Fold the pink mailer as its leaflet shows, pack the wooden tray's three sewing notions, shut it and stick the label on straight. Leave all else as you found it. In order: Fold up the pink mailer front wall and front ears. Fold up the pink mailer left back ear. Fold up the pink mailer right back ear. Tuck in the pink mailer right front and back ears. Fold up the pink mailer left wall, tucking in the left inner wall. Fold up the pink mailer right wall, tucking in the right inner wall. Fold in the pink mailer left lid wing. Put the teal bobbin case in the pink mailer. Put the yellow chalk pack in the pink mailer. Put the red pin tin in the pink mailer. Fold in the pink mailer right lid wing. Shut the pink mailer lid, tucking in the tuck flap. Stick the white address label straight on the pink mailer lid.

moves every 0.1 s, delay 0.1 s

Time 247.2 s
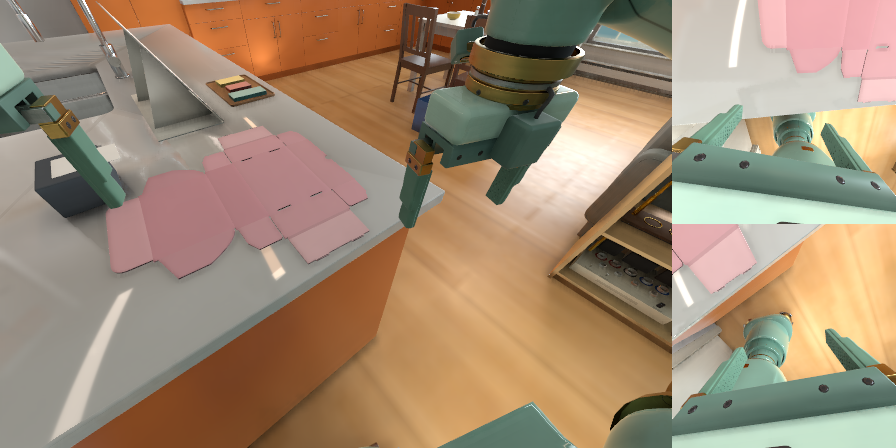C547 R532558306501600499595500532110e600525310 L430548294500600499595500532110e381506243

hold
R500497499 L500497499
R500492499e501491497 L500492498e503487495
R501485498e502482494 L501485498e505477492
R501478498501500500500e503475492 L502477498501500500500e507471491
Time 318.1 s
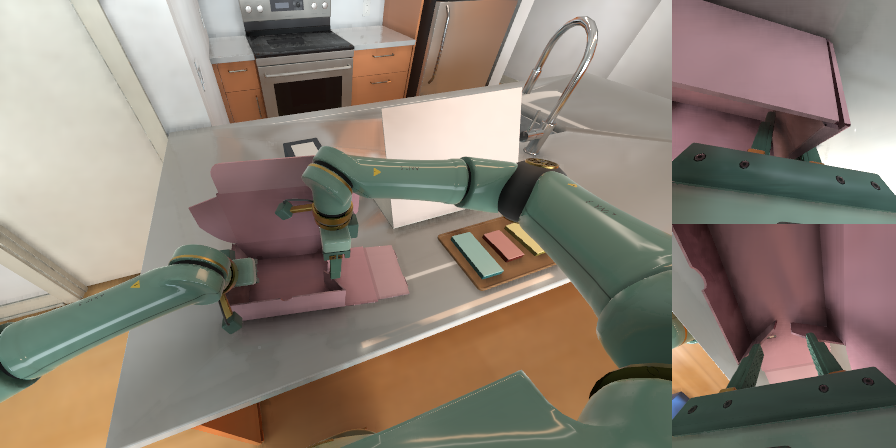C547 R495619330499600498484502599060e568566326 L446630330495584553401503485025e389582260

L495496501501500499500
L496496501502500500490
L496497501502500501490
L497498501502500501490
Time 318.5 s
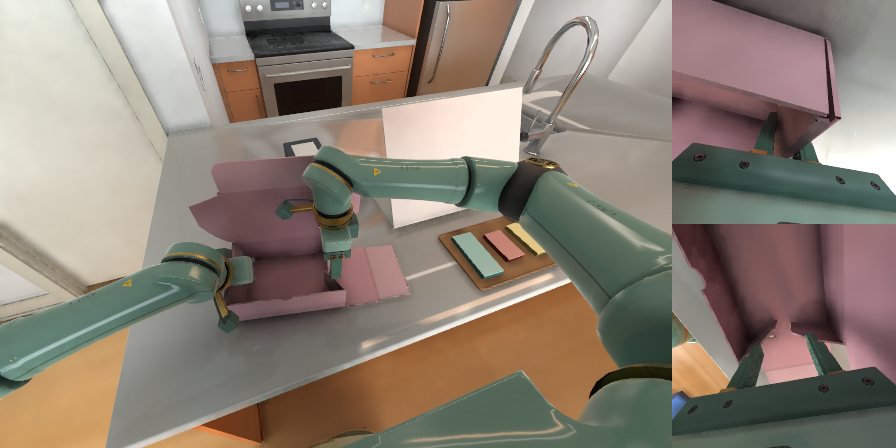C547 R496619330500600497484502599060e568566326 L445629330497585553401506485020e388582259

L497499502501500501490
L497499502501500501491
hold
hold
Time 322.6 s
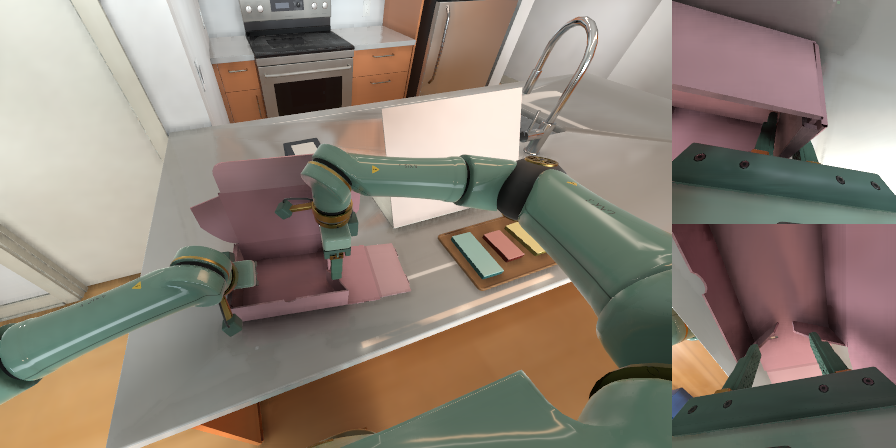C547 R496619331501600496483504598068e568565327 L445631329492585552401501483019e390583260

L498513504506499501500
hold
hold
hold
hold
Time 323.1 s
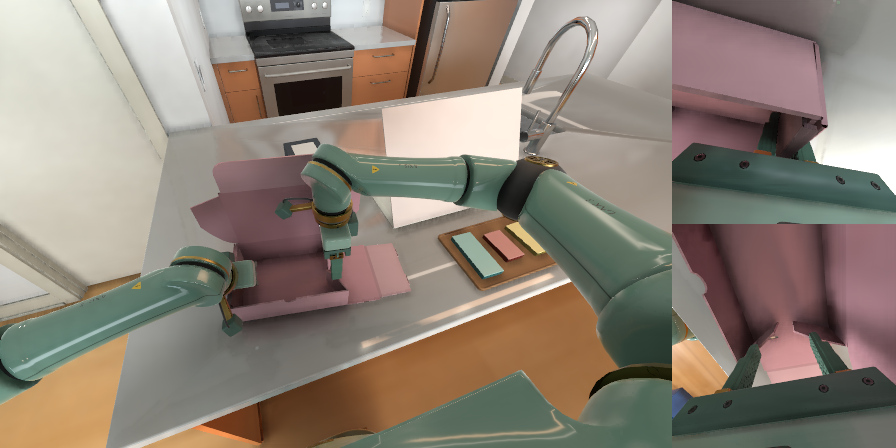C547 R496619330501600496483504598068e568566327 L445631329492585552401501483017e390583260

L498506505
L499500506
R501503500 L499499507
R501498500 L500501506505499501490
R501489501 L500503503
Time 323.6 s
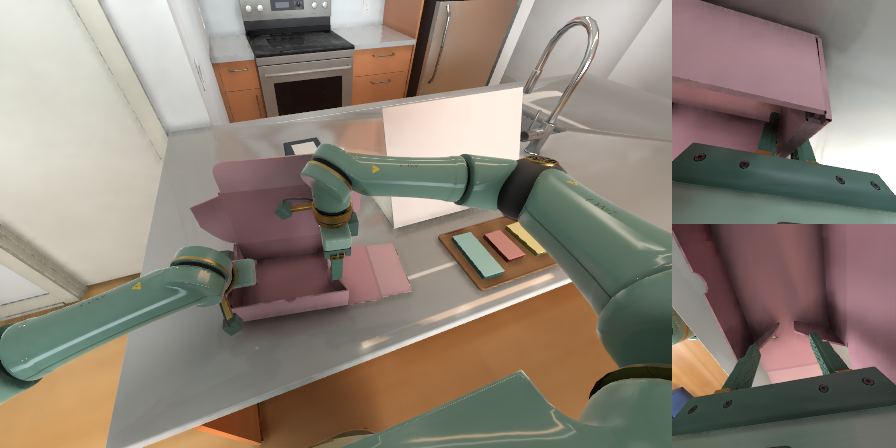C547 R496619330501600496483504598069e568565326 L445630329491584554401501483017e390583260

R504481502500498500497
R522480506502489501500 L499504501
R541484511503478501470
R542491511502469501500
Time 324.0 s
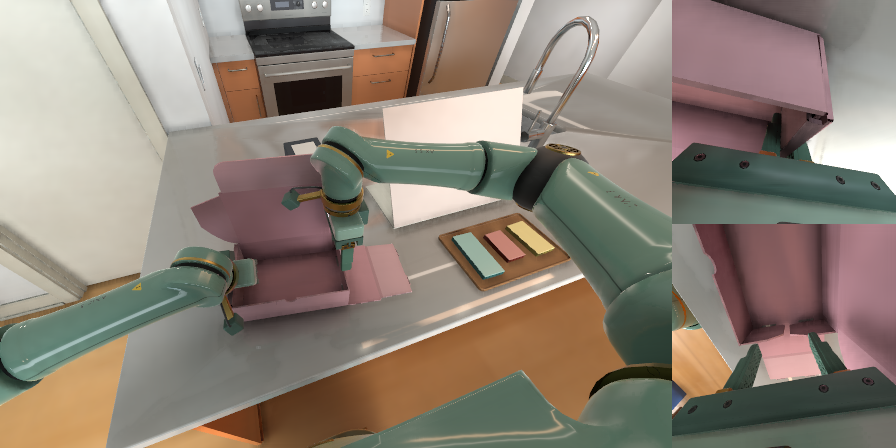C547 R503612332501600498472502596052e572561326 L445630329491584554402501483010e390583259

R532498507501465500470
R525501505500464499500
R525501505500464499493
R527505508500465500500
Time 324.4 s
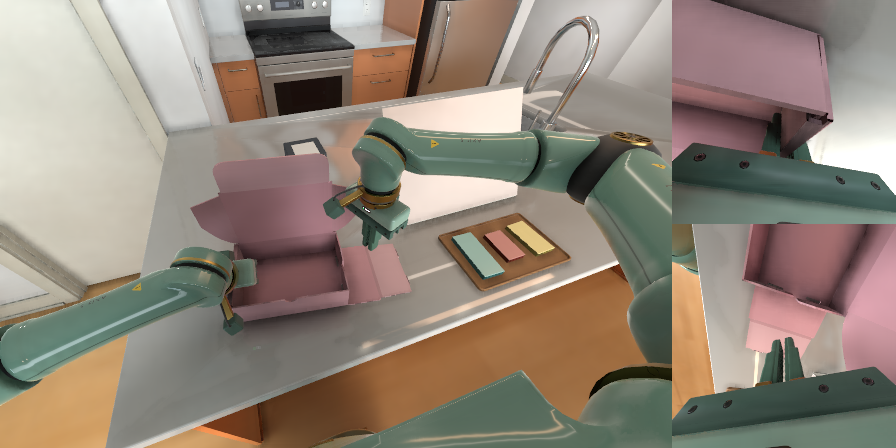C547 R516610335500600500429501570000e586555323 L445630329491584554402501483009e390583259

R528510510500464500500
R529514513500464500500
R529516514500464499500
R529516514500464499500
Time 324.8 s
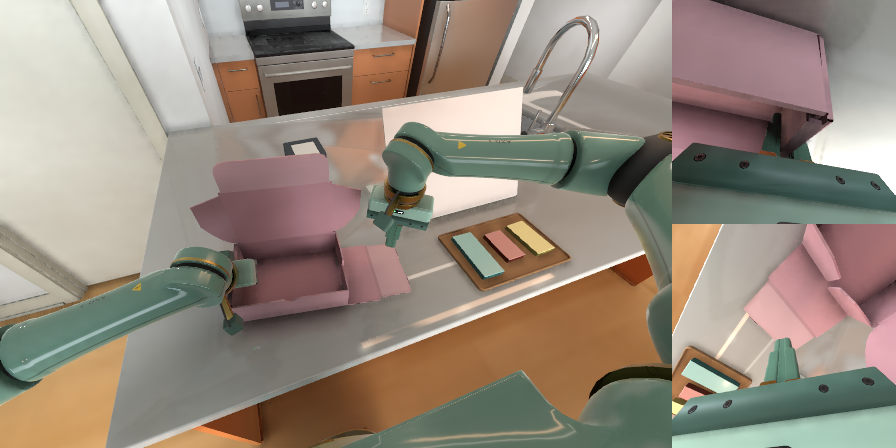C547 R528615339500600500403500524000e596552318 L445630329491584554402501483009e390583259

R528517513500465500500
R522524510500469500500
R515530507500475500500
R508522504500486500500
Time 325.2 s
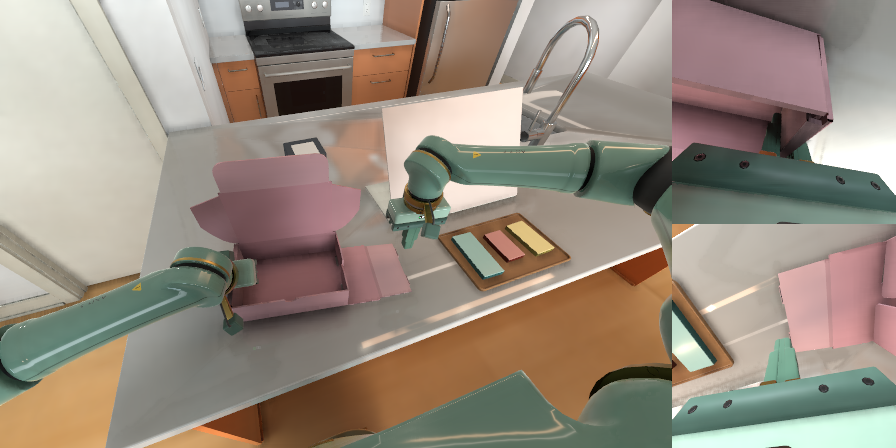C547 R538624344500600499403500477000e602552314 L445630329491584554402501483009e390583259

R503508501500495500500
hold
hold
R500512500
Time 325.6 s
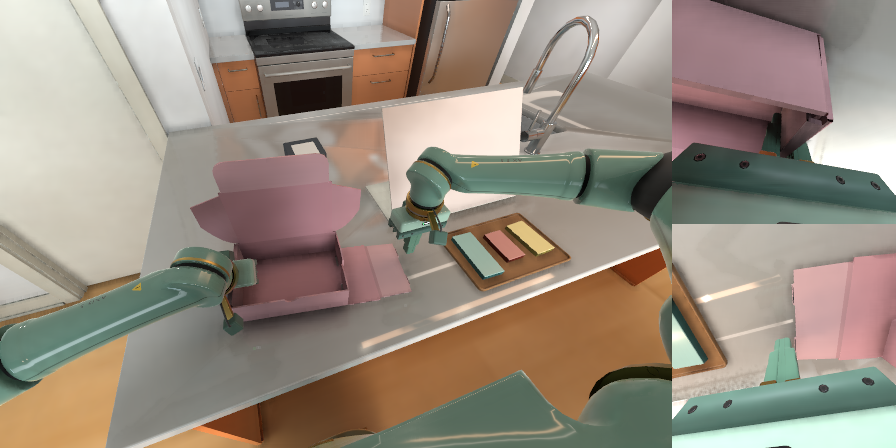C547 R540628345500600499405500468000e602554313 L445630329491584554402501483009e390583259

R500524500
R500524500
R499515500
R495506499
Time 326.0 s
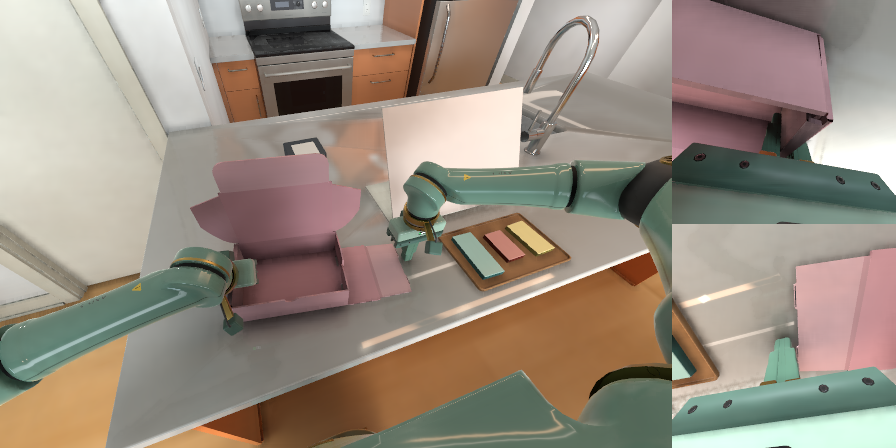C547 R540636345500600499405500469000e601557313 L445630329491584554402501483009e390583259

R491504498
R490503498500500500500
R492501499
R495500499
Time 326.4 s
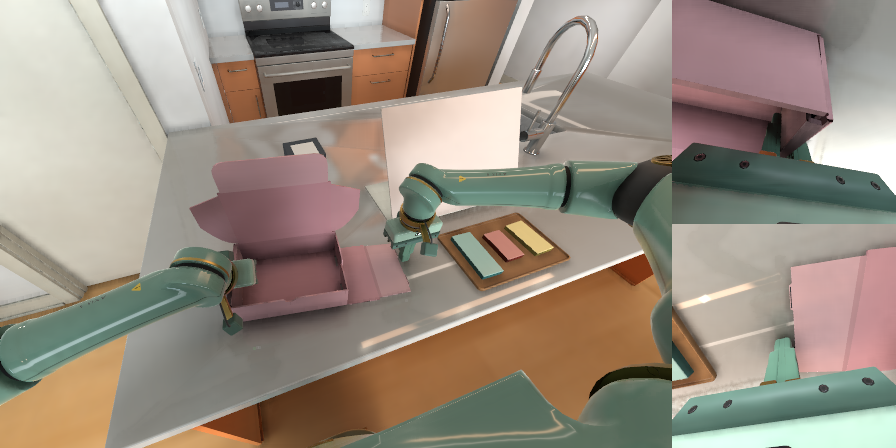C547 R538636344501600500405501469000e600558314 L445630329491584554402501483009e390583259

R497498500
R497496500
R497494500501500502500
R497493499510500504500
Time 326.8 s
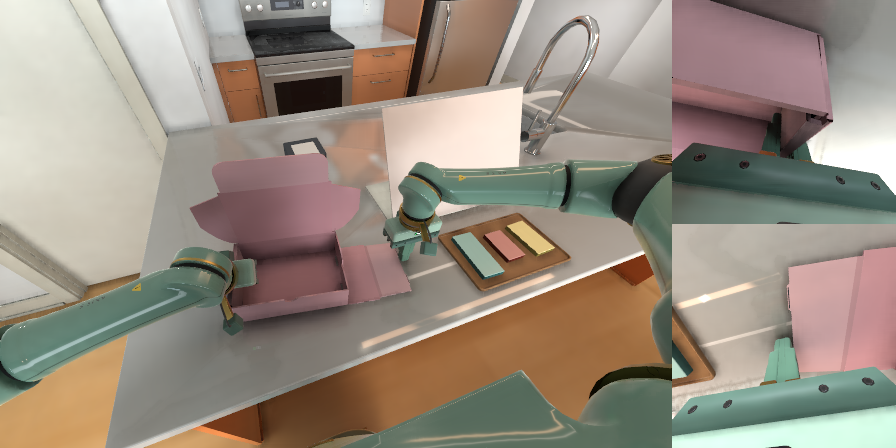C547 R538635344501600500405501469000e600558314 L445630329491584554402501482009e390583259

R497493499520500508500
R496492499524500512500
R495492499523501515500
R495493498515505518500
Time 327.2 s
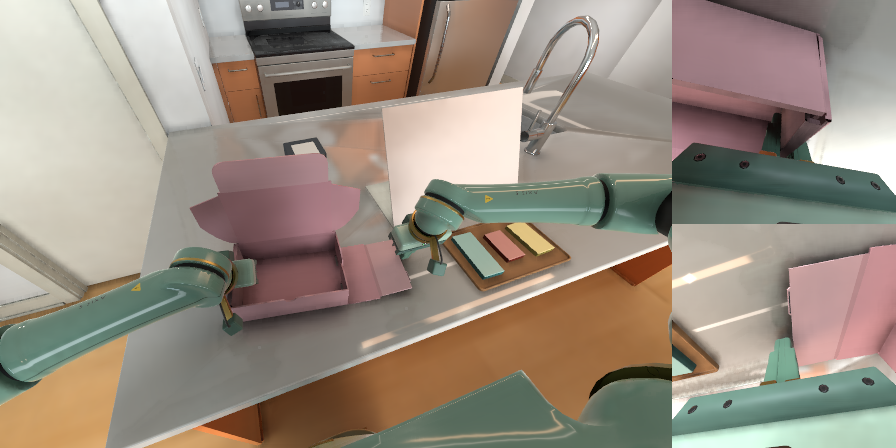C547 R538632344489596527405498470000e607557308 L445630329491584554401501483009e390583259

R494494497505509521500
R494495497499511523500
R493495497496511524500
R491492497495507525500
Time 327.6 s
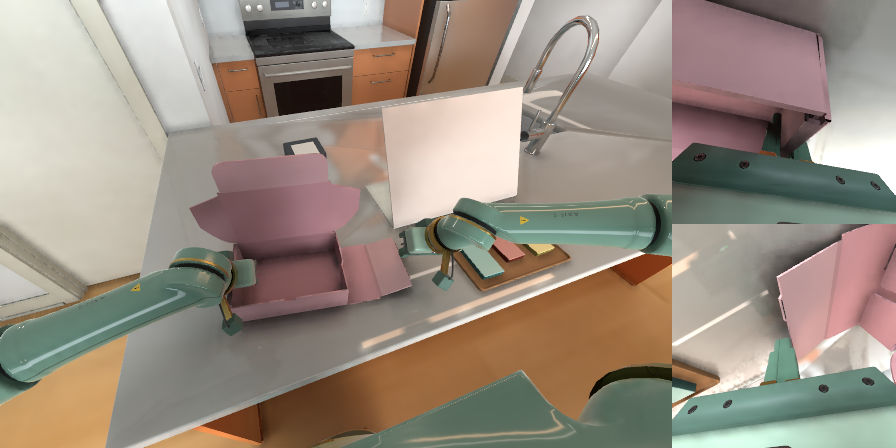C547 R536630344467587537406471483000e616557298 L445630329491584554401500483009e389583259

R488487497496502525500
R484484497496498525500
R480484496496495523500
R477489496497497522500
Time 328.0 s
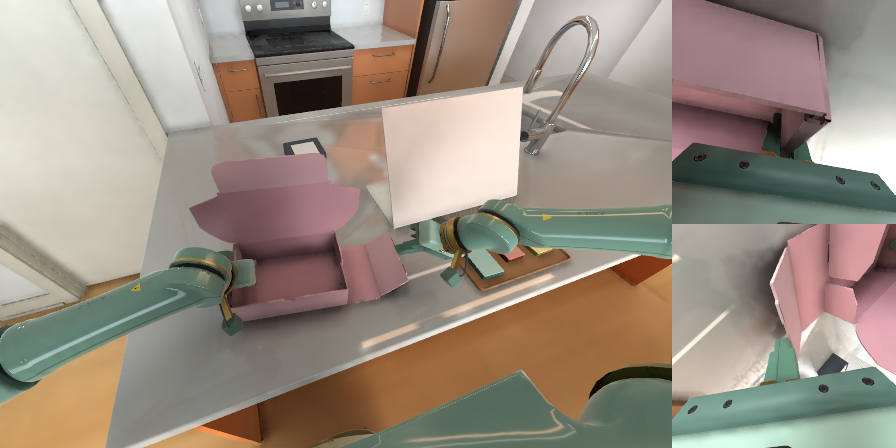C547 R532625343439572532421439489000e621555291 L445630329491583554401500483009e389583259

R475495497497499521511
R477503497498500517500
R477509497499500512533
R478510496499500506500
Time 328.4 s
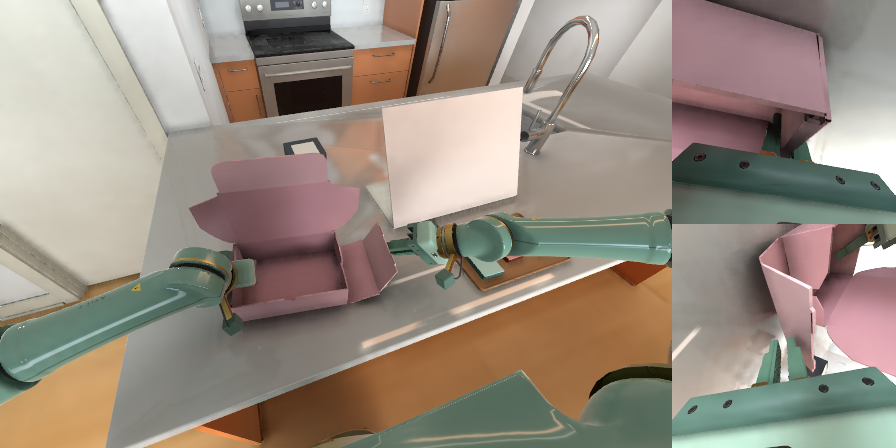C547 R522624341422555529440420490024e620557292 L445630329491583554402500483009e390583259

R479506496499499502500
R480501496500499500512
R480495496
R480489496
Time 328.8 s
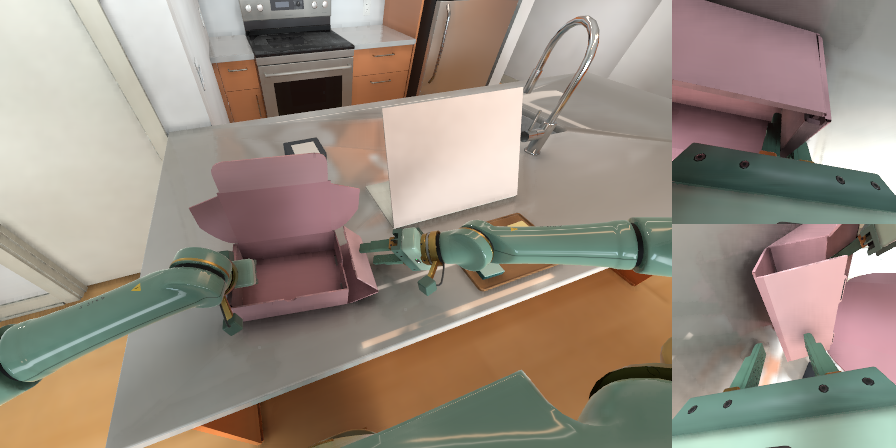C547 R514626340419552528444418490055e617563296 L445630329491583554402500483009e390583259

R482483497500501499500e495507503
R482482497500500496500
R480484498501500492500
R482489498502500491500
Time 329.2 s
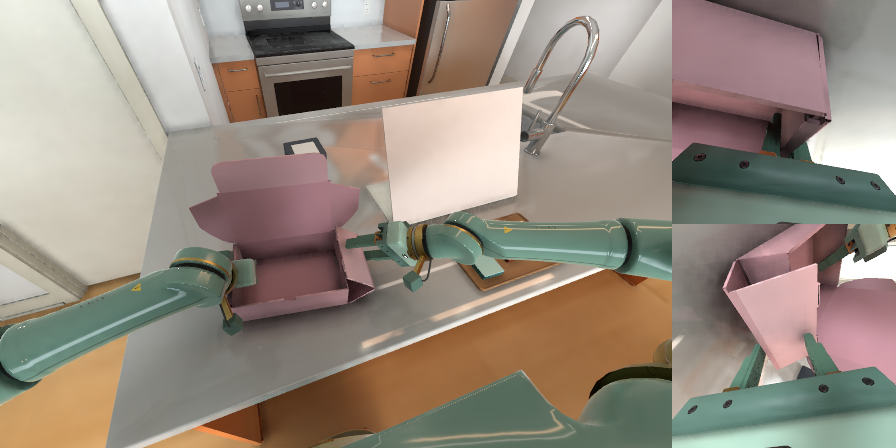C547 R507619338422555528440420490055e615567297 L445630329491583554402500483009e390583259

R489494500
hold
R499500501500500499500
hold
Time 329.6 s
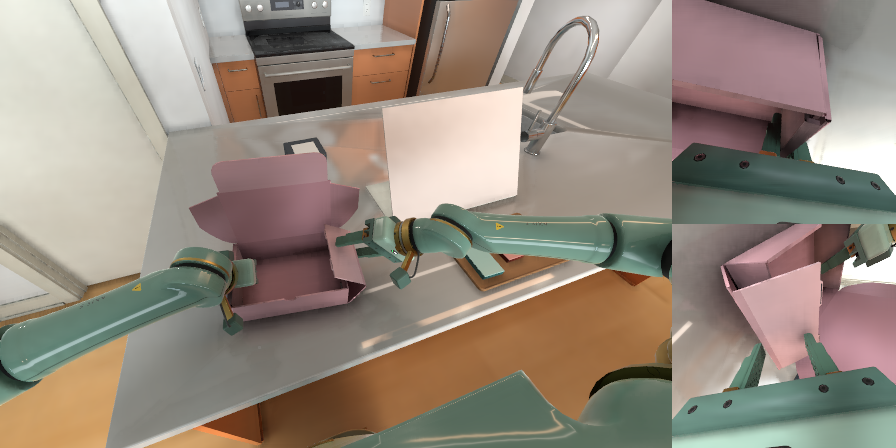C547 R503617338425560529435424489055e612569300 L445630329491583554402500482009e390583259

hold
hold
R492501499502500489500
R484502498504500478500
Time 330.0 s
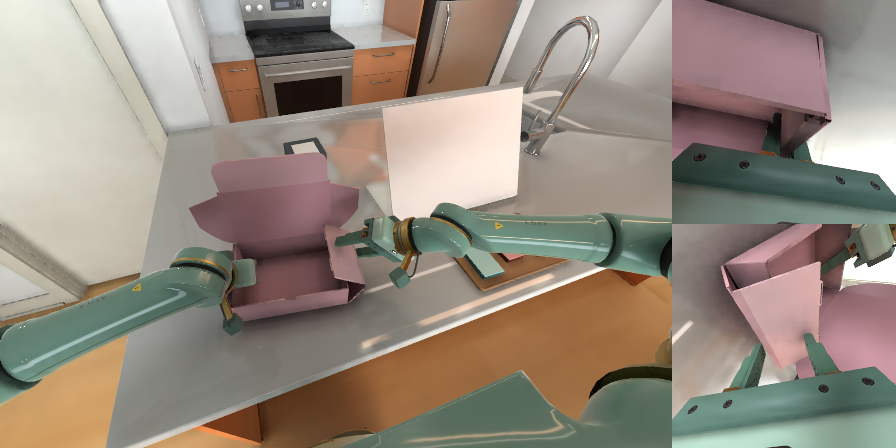C547 R503617338427562529433426489055e611569300 L445630329491583554402500482009e390583259

R482503498504500473500
R487505498504501472500
R493506499505501472500
R497506500505500472496e452485532
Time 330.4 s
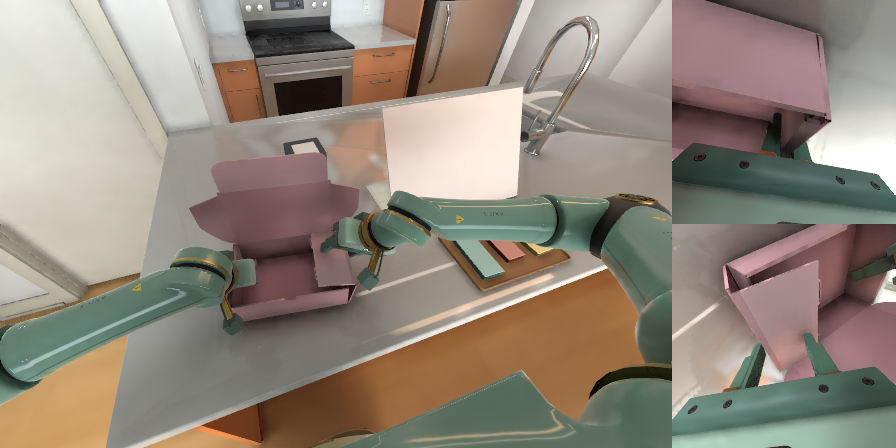C547 R497618337455582534411457485055e597571312 L445630329491583554402500482009e390583259

R498505500504500472500e448475532
R498505499504500473500e446471528
R499510499503500481500e460478518
R502516498501500489495e477489508
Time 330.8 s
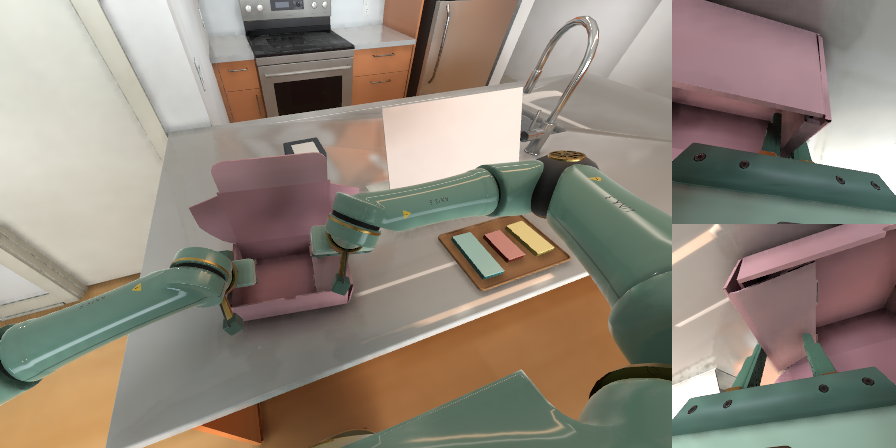C547 R496620337487591540402494482051e576563325 L445630329491583554402501482009e390583259

R506520495498500493500e487495504
R507521493496500494493e490496503
R507520493495500494500e490495503
R506518493495500494490e490494503
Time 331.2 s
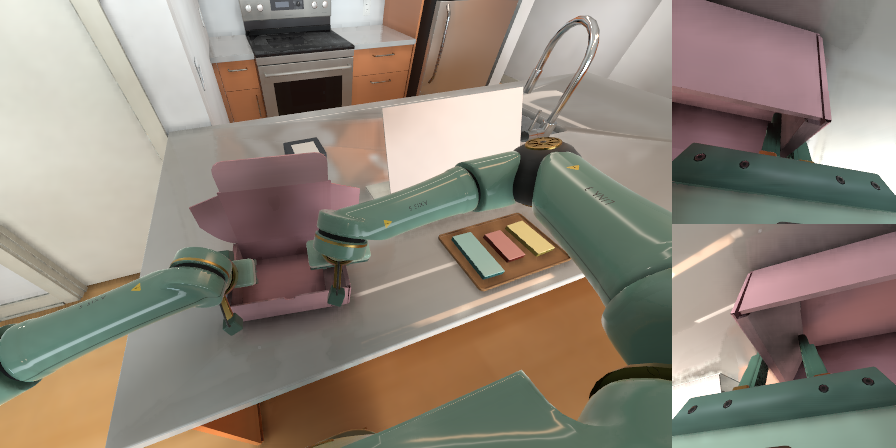C547 R497628334496592538402503482040e569559327 L445630329491583554402501483009e390583259

R505511495496501496500e492494502
R503506497498501498490e495495501
R505505499499500498490
R507505500499500497490
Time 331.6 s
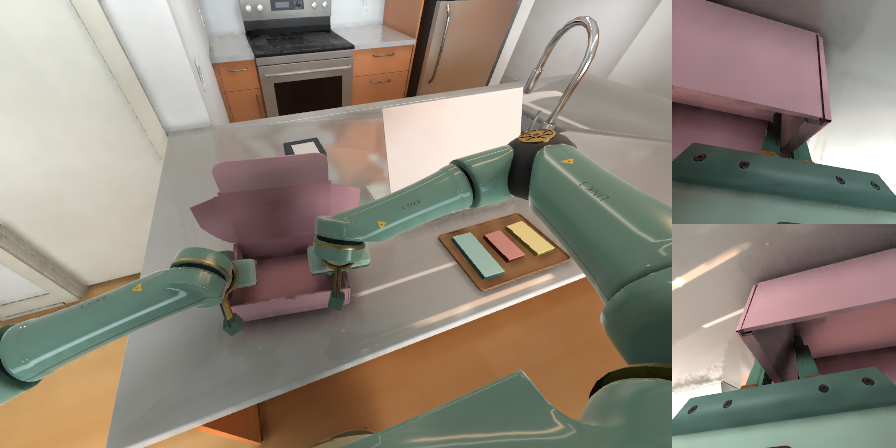C547 R498631333498594535402505483026e567557328 L445630329491583554401501483009e390583259

R508505500499500497490
R509505500499500497490
R508505500499501498490
R506504500499501500490 L500504501
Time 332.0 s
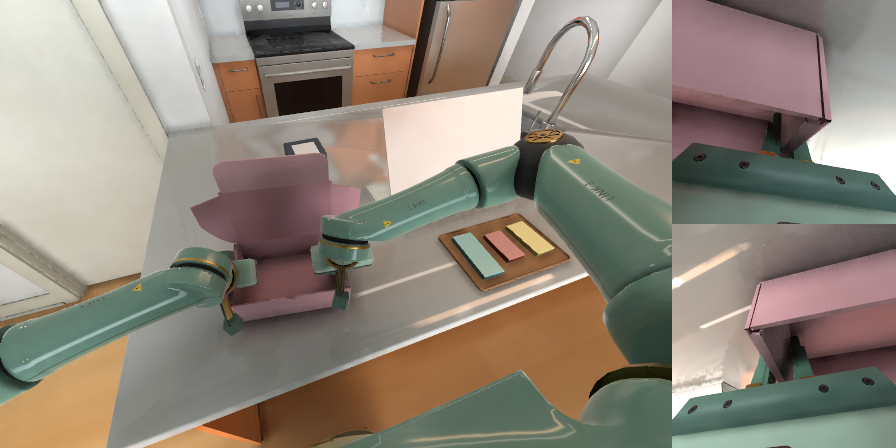C547 R500631333497594534402503482017e569557328 L445630330491583554401501483009e390583259

R505504500499501501492
R503503500499500502494
R503503500500500500495
R503503500500500500495
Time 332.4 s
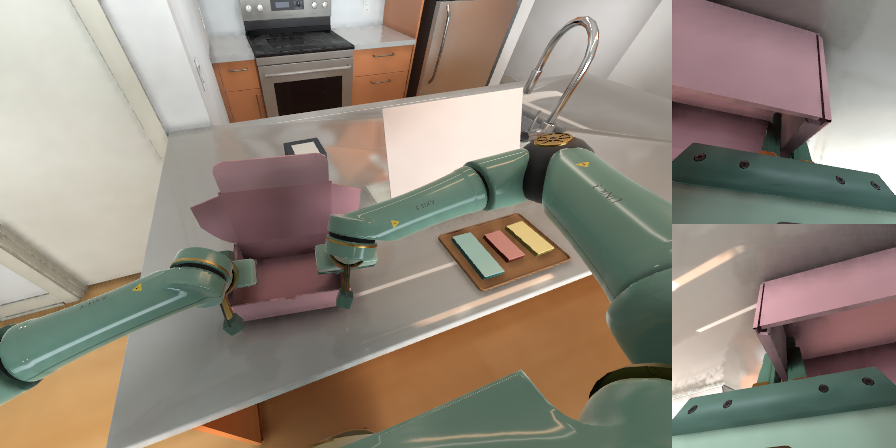C547 R500631333494594533402500482009e572557327 L445630330491583554401501483009e390583259

hold
hold
R501502502504501501506
R500502505509501501500e494497502
R498503507513500502500e486483506
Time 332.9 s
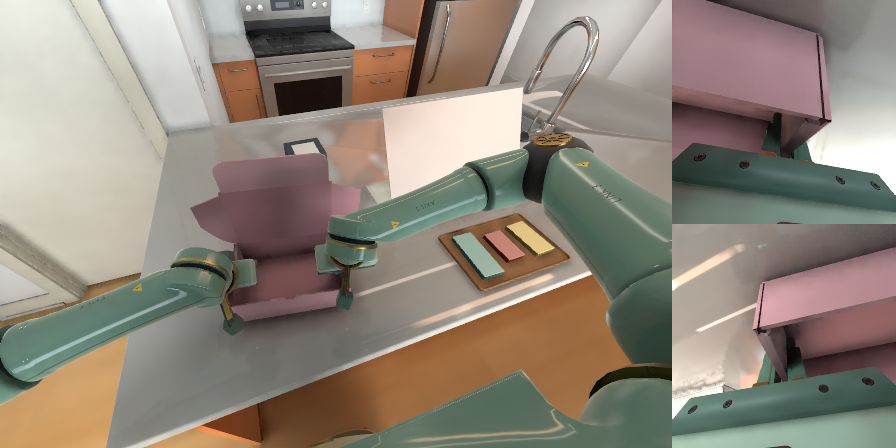C547 R500631334494593536402500483009e572557327 L445630329491583554401501483009e390583259

R497504508513500502500e471464509
R496505507513500503500e452447508
R497506507511500503500e438443501
R498507507508500502500e451462497
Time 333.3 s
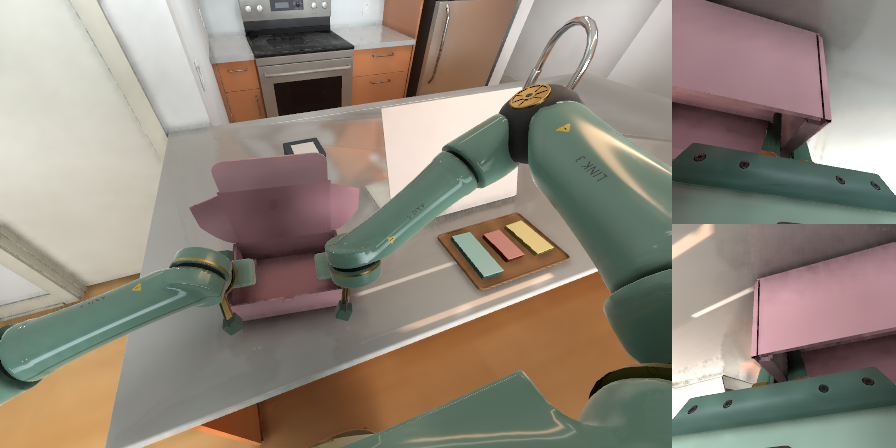C547 R500632336491586550402500483010e560543330 L444630330491583555401500483009e389583260

R499509507e470490497
hold
R499509507507500501510
R499509507507500501506
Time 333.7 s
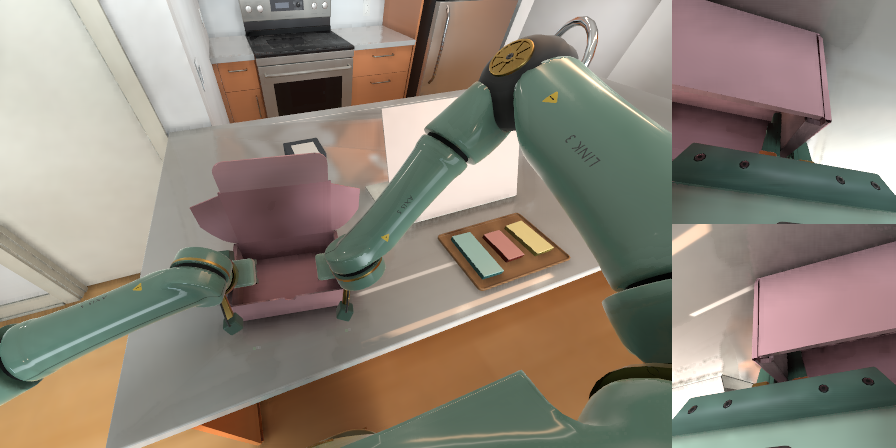C547 R500632336491586551402500482009e549531329 L445630330491583555402500483009e390583260

hold
hold
hold
hold
Re483506499 L500501502500500500500
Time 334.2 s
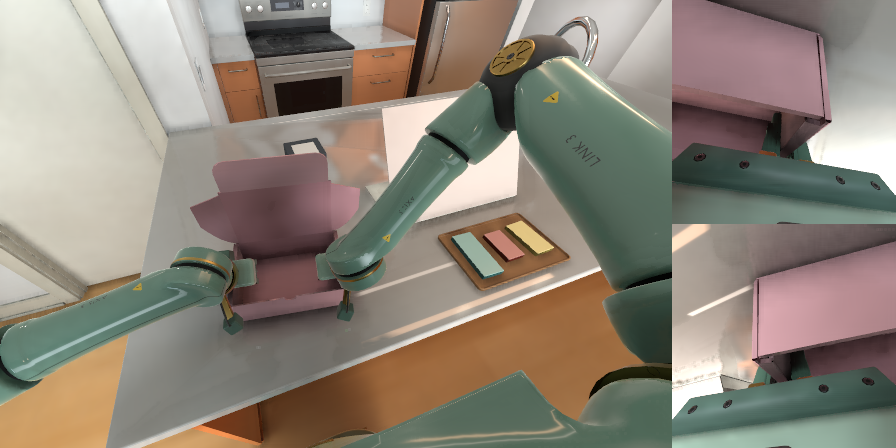C547 R500631336490585551402500482015e549531329 L445630330491583554402501483009e390583260

hold
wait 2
L500501502500500500500
hold
hold
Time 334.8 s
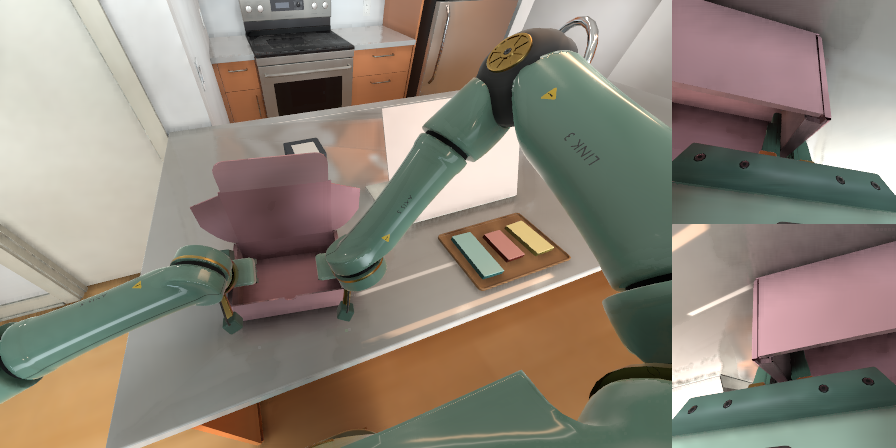C547 R500631336490585551402500482015e548530329 L445630330491584554401501483009e390583260

hold
R499504507 L500502502502500501521
R499499508 L501500501502499501531
R498498508 L502486500498499500500
R499500505505501500491 L502468499492500498500
R499501502 L502453497489500498500
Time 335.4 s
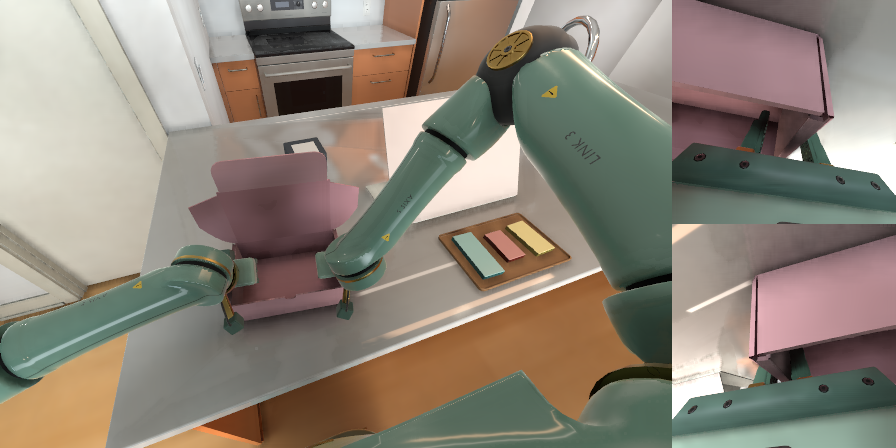C547 R500630337491584553402500482015e548529328 L445628329491584553402500482040e390582260

R499503501502500501500 L501451495489498496500
R500503501 L494468494490489488500
L487487494490479479500
L482497495490474475500
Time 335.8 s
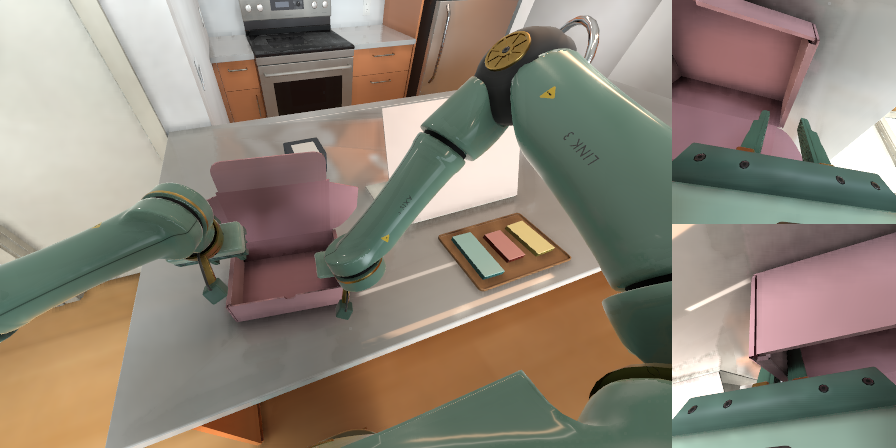C547 R499630337490583554402500482009e547529328 L445610327496592539403506476040e388570265

L482499495490473474500
L483499495490473474500
L483499496490472474493
L485499499489473475500
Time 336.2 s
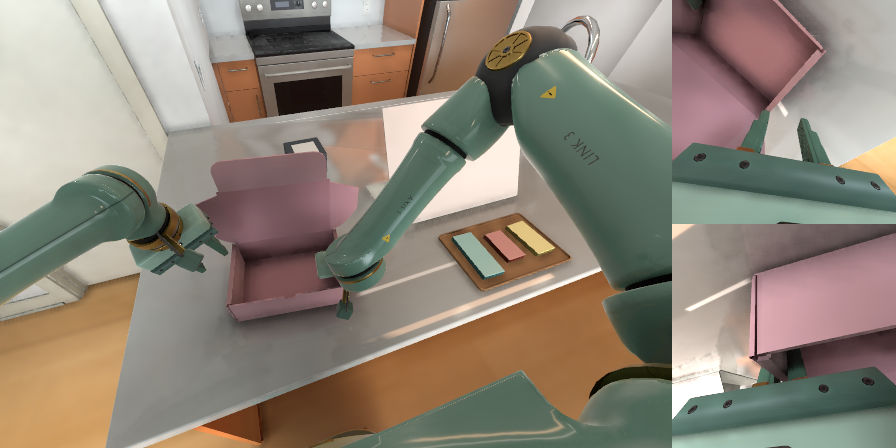C547 R500630337490583554402500482009e548529328 L438609325518594528428532439040e380570256

L488499504487474475481
L491500509484476475500
L493501512482477475489
L494501514482477475500
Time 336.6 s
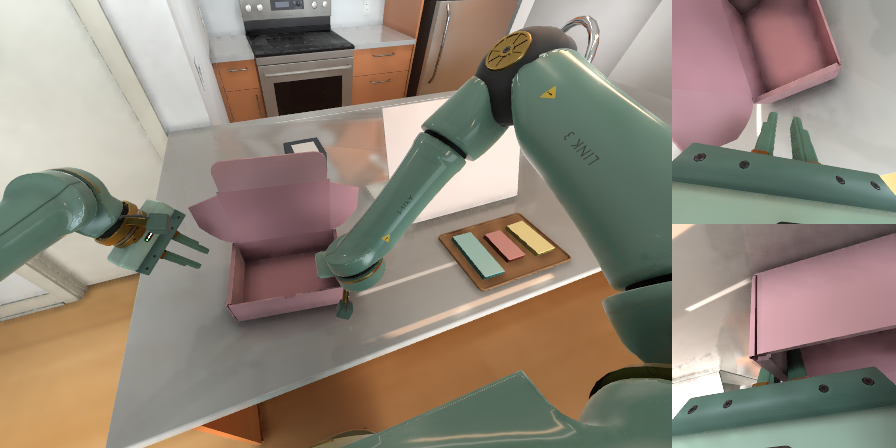C547 R500630337490583554402500482009e548529328 L432609327543588521471536411020e377571251

L495501515482477476492
L495501521482481479500
L498503528483486482500
L509503533489492486500
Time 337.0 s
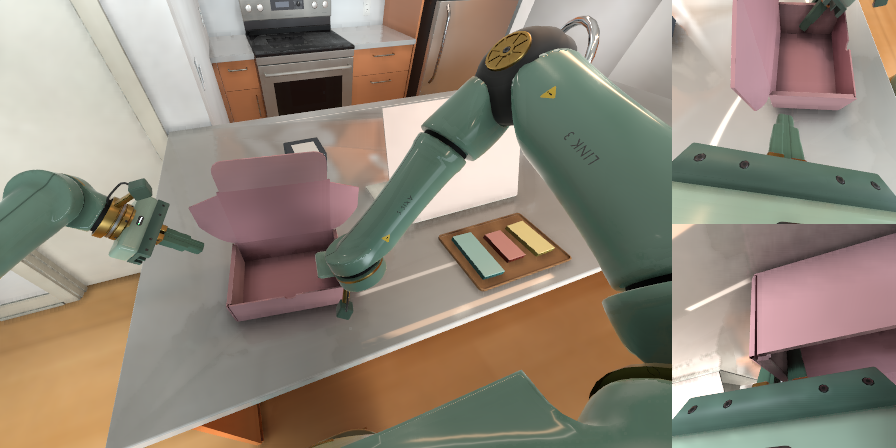C547 R500630338490583554402500482009e548529328 L430609334565574516510513401000e380573254

L519504531495497489500
L519502516499500489500
L515501499502500490517
L515501490502500494500
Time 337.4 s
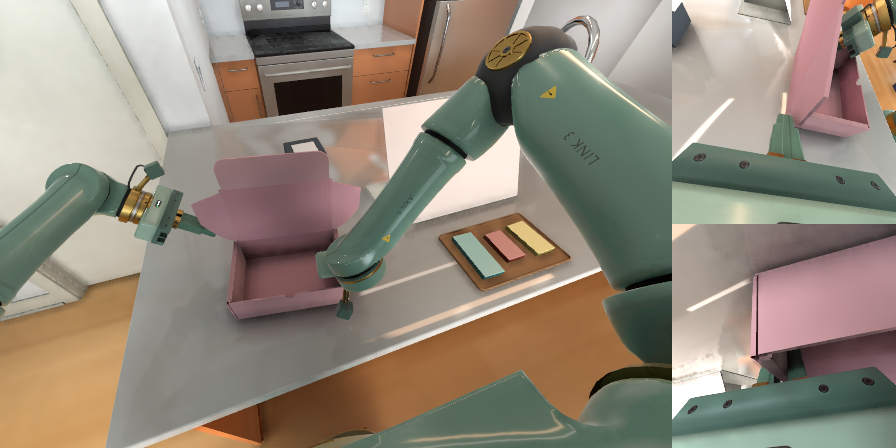C547 R500630337491583554401500483009e547529328 L435610345578562513518499402000e390574266

L522500489501501498533
L528500492
L530500496501500500509
L528500502
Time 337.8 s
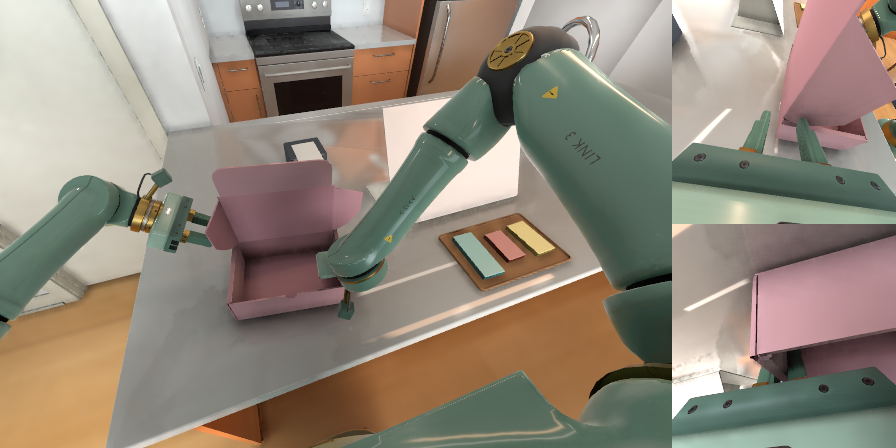C547 R500630337489583554402499482009e548529328 L442610342581557514518499402037e390578262

L525500507500500500463
L516500506
L506500503
L502500500500500500497
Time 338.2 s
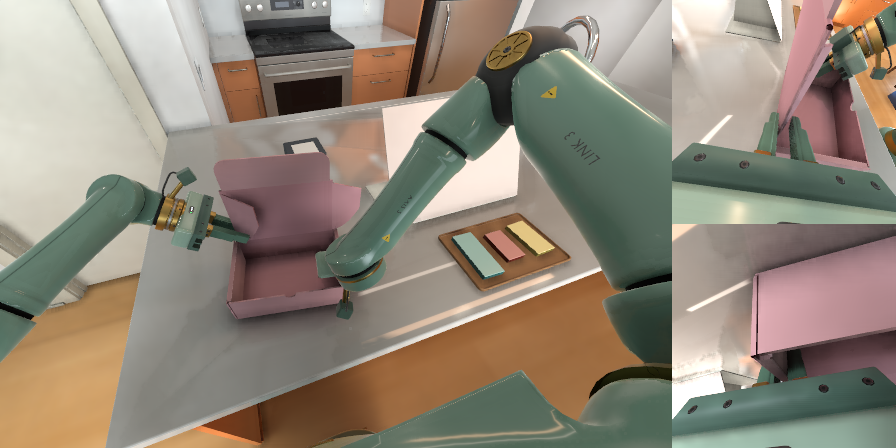C547 R500630337491583554401500483009e548529328 L451610343581557514518499402010e393580264

hold
hold
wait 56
L502500500500500500513
hold
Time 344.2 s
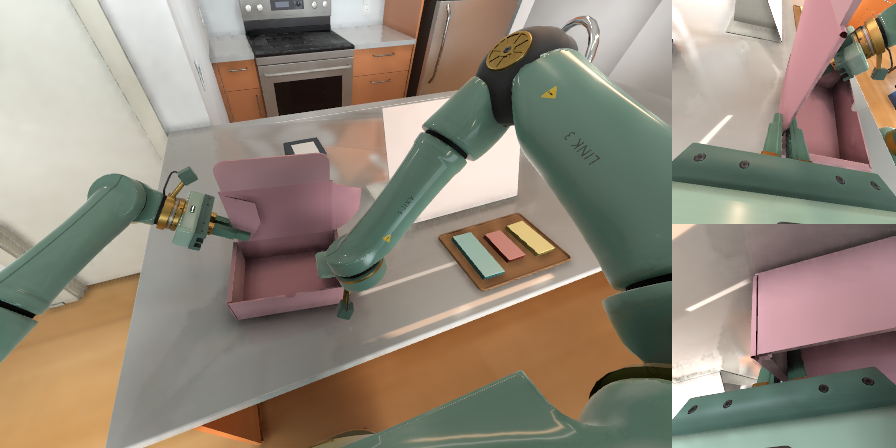C547 R500630337490583554402500482009e548529328 L451610343581557514518499402007e393580265

hold
L500500500
L499500499500500500532
L498498492
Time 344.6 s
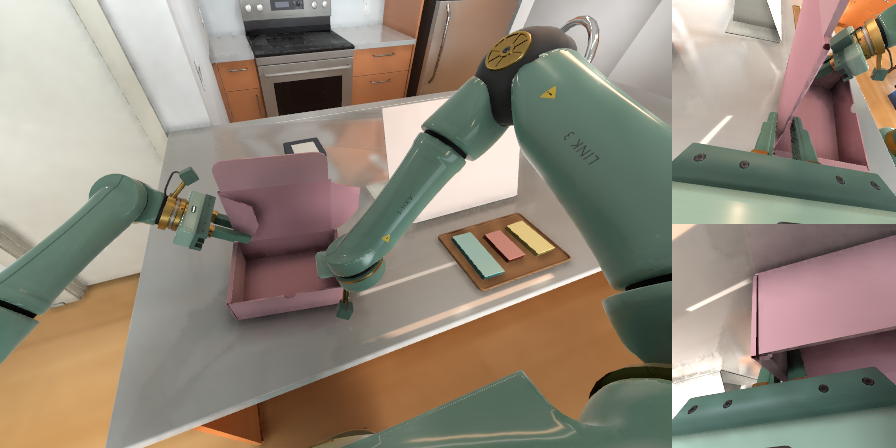C547 R500630337491583554402500483009e548529328 L452610343581557514518499402020e393580265

L494497485500500500525
L485495484
L475493486500500500505
L465490488
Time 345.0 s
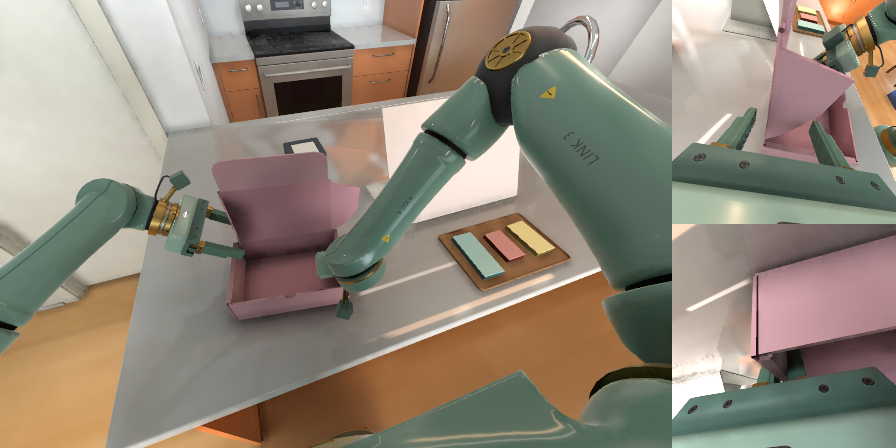C547 R500630337491583554402500482009e547529328 L449609338581557514518499402074e389580260

L462489485500501501469
L480491468498501511500e474483476
L506496450496500521474e471477472
L529505445496500524500e481482481
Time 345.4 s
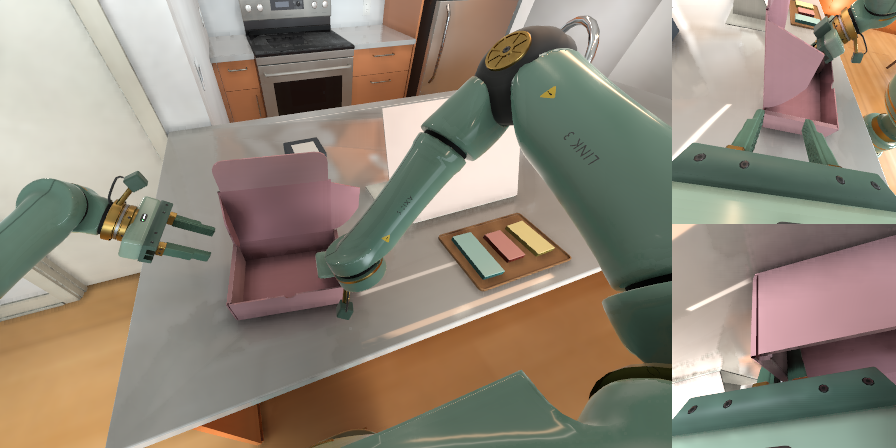C547 R500630337491583554402500482009e548529328 L437605330577562513518500402049e380576252

L540515451496500522497
L540523465496501517500
L536528477497501512500
L530534489
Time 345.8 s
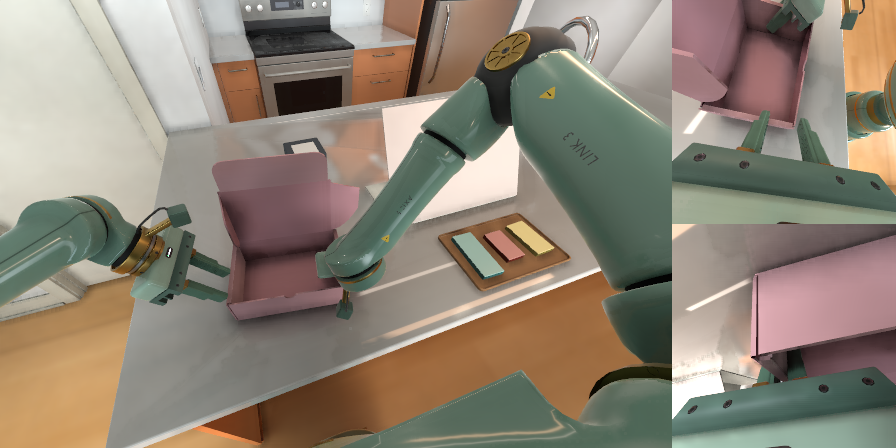C547 R500630338490583554402500482009e547529328 L450611310554584510518500402040e376571248

R499503501502500500521 L524535498
L514523501500500500500
R499502501 L505508501
R499502501
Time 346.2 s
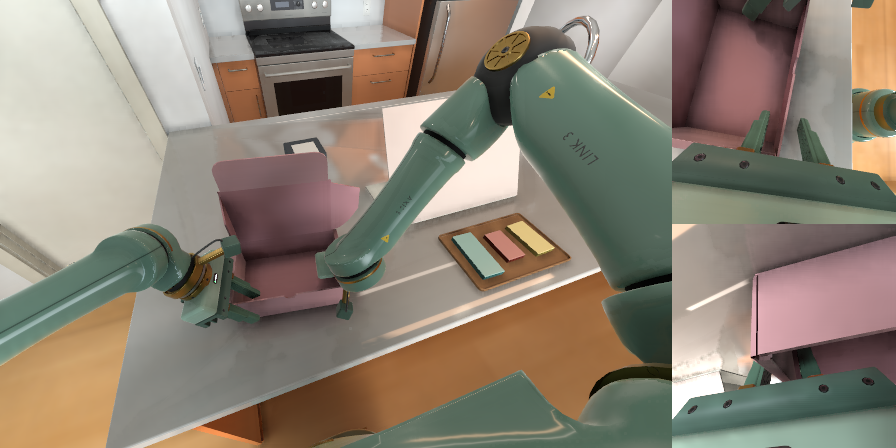C547 R500630337491583554402501482030e547529328 L460623307550586508518499402040e381578252

R499499501501501501510 L500500500500500500460
R500484500497501500500
R502466499492500499500
R502453495490500498500e532467492
